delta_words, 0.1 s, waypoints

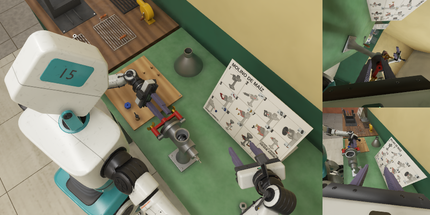R 184 940 343, -16 64 75, 98 0 21, 60. L -81 1126 572, 60 0 -80, 48 -80 36, 36. Base. Camera 2096, -8 88 48, 100 9 0

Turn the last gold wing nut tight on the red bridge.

R right 0 L right 22 down 9 away 16 tipnear 5 tipleft 7 close 1 B500500500
